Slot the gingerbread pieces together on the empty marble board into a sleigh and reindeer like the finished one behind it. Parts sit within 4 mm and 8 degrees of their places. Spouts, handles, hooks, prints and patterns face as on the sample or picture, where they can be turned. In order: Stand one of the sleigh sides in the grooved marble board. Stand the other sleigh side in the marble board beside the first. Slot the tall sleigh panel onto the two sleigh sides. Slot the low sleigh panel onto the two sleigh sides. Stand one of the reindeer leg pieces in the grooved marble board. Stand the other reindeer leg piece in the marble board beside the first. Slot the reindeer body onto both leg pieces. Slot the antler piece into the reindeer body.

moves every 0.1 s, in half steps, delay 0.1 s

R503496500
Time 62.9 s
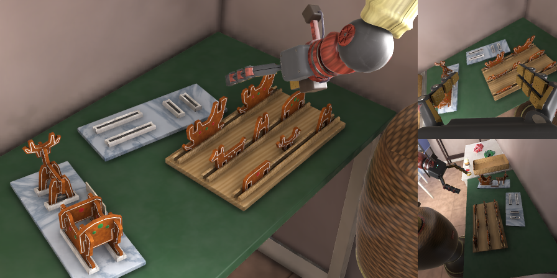C539 R530674510452565559586523545132e622545493

R503502500
R503516500e496518499
R504534501e496536499
R504548501e494548497
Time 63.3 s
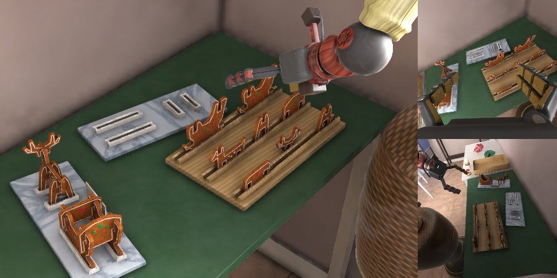C539 R530676510452565559586523545132e621546493

R503550500e490550496
R503548500e494548497
R503544500e497548500
R504540501e501546501
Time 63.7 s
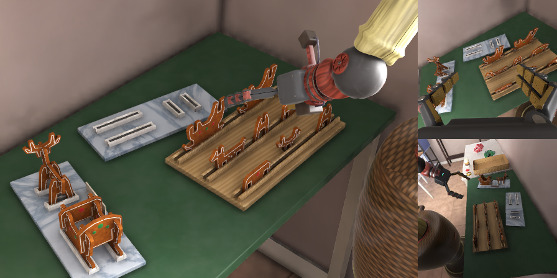C539 R530687510452565559586523545132e620556493

R504530501e508542503
R503514500e508526503
hold
hold
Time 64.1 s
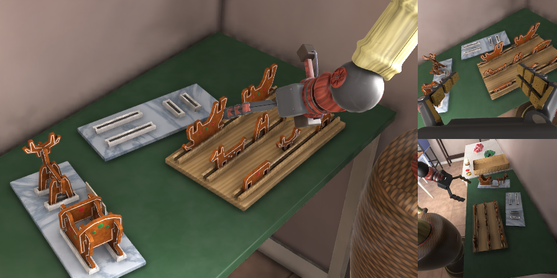C539 R530692510452565559586523545132e622564493

hold
hold
hold
R504498504497504503460
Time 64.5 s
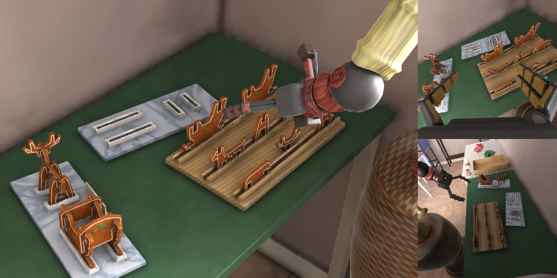C539 R530692510452565559586523545132e622564493

R504498507494508506460
R504498513489514508460
R504498518486518511500
R506496523482524513460
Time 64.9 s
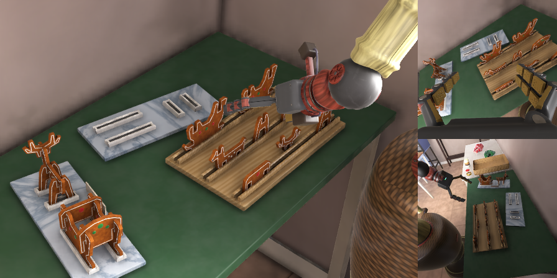C539 R530692512453566559588529538127e622564494

R506496525480528514460
R506496525480530517460
R507498527480530517460
R507498527480532517460
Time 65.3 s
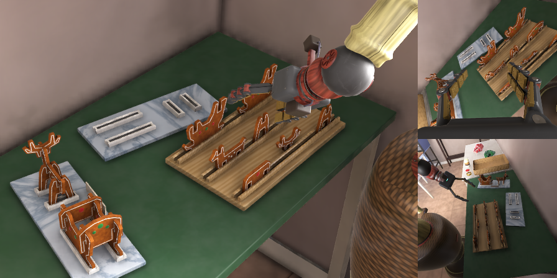C539 R530693517458569558590542516093e624564495

R507498527480532517460
R507498527480532517460
R507496527482532516462
R507496527482532516500
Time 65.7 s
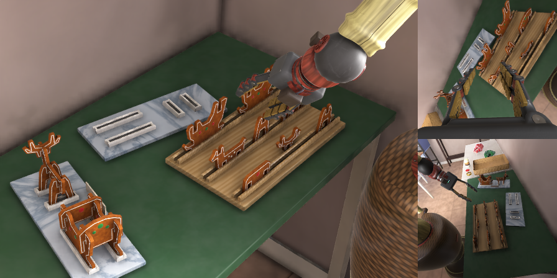C539 R531693523462573557585552489056e626564496

R504498527483534517500
R506498528483534517500
R506498525484534516500
R507496527484534516500
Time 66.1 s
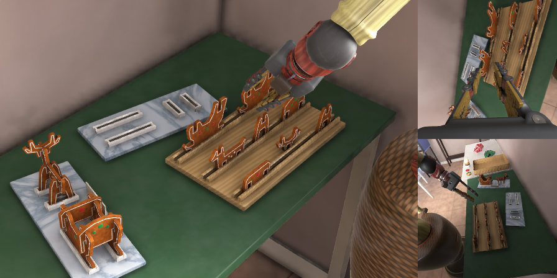C539 R531693528467576556573558463032e627564496

R507498527484534516500
R507496527484534516500
R507496527484536516500
R507496527487536516500
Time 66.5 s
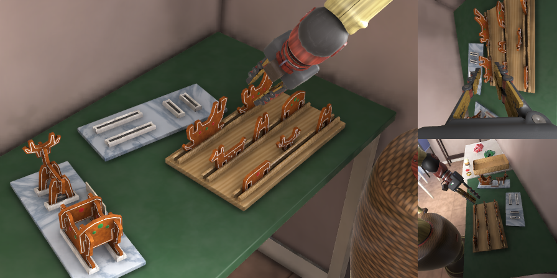C539 R532693534473579554555559441032e627565497

R507498527487536516500
R506498525487536516500
R507498527487536516500
R507498527489536514500
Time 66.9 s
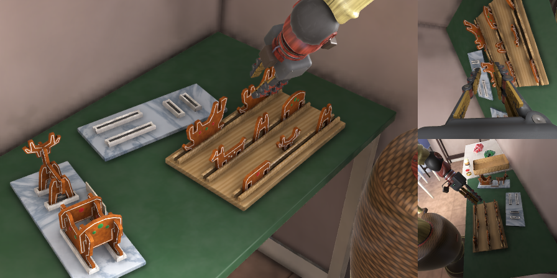C539 R533693539478582553531557424032e626565497

R506496525489536514500
R506496525489536514500
R506496525489538514500
R507496527492538514500
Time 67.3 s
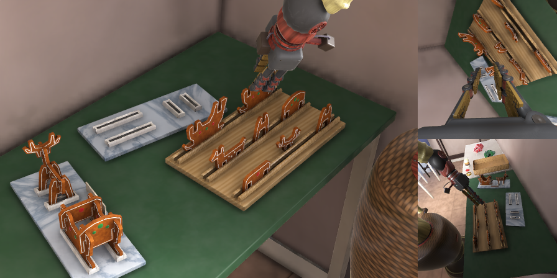C539 R533693544483584551505552415032e624565498

R507498527492538514500
R507498527492538514500
R507496527492538514500
R507496527493538513500
